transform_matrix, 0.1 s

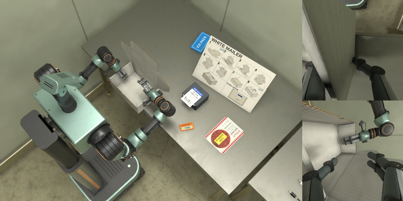R 459 13 951, 7 94 -33, 1 33 94, 72, tips 0 -45 145, 12 44 147, -12 44 147. L 451 216 833, 19 -25 -95, 5 97 -24, 23, tips 0 7 145, 12 -34 146, -12 -33 146. Base. Camera -24 -678 2672, 24 32 -92, 74 -67 -4
right matrix: -0.997 0.013 0.071 0.459 0.071 0.333 0.940 0.013 -0.011 0.943 -0.333 0.951; gripper: 0.072; thumb: 0.000 -0.045 0.145; index: 0.012 0.044 0.147; middle: -0.012 0.044 0.147
left matrix: -0.980 0.047 0.193 0.451 -0.002 0.970 -0.245 0.216 -0.199 -0.241 -0.950 0.833; gripper: 0.023; thumb: 0.000 0.007 0.145; index: 0.012 -0.034 0.146; middle: -0.012 -0.033 0.146
base: 0.000 0.000 0.000

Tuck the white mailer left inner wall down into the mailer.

right matrix: -0.998 0.022 0.066 0.458 0.069 0.306 0.950 0.013 0.001 0.952 -0.307 0.942; gripper: 0.079; thumb: 0.000 -0.051 0.144; index: 0.012 0.044 0.146; middle: -0.012 0.044 0.146
left matrix: -0.981 0.046 0.190 0.453 0.004 0.976 -0.216 0.211 -0.196 -0.211 -0.958 0.831; gripper: 0.009; thumb: 0.000 0.005 0.144; index: 0.012 -0.032 0.146
